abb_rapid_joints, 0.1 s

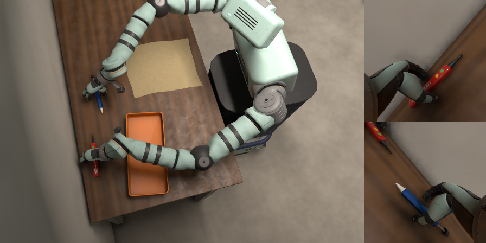R joints 111 31 -95 59 -123 60 -138, 736 -27 15, 0 0 -100, 100 9 0, 45, tips 13 11 105, 18 68 105, 3 68 106. L joints 80 41 -36 58 64 -71 43, 785 232 16, 10 -1 -99, -99 6 -10, 46, tips 13 -10 104, 18 -69 105, 4 -69 106. Torso joints 109. Base. Camera 633 563 1234, -17 -31 -93, -97 23 9
T_ROB_R: MoveAbsJ [111.0,30.7,-95.0,58.9,-122.7,60.1,-137.5], vmax, fine, tool0;
T_ROB_R: g_MoveTo 45.3;
T_ROB_R: Set_thumb [12.8,10.5,104.5];
T_ROB_R: Set_index [17.7,68.5,105.2];
T_ROB_R: Set_middle [3.5,68.4,105.8];
T_ROB_L: MoveAbsJ [80.0,40.9,-36.1,58.0,64.1,-70.6,42.5], vmax, fine, tool0;
T_ROB_L: g_MoveTo 45.6;
T_ROB_L: Set_thumb [12.8,-10.4,104.5];
T_ROB_L: Set_index [17.7,-68.6,105.1];
T_ROB_L: Set_middle [3.5,-68.6,105.7];
Set_torso [109.1];
Set_base [0.0,0.0,0.0];

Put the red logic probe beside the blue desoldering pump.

T_ROB_R: MoveAbsJ [110.6,30.5,-95.1,58.7,-123.0,59.7,-137.2], vmax, fine, tool0;
T_ROB_R: g_MoveTo 45.4;
T_ROB_R: Set_thumb [12.3,10.2,104.3];
T_ROB_R: Set_index [17.7,68.5,105.1];
T_ROB_L: MoveAbsJ [79.6,40.8,-36.2,57.8,63.8,-69.9,42.2], vmax, fine, tool0;
T_ROB_L: g_MoveTo 45.3;
T_ROB_L: Set_thumb [12.9,-10.5,104.3];
Set_base [0.0,0.1,0.0];
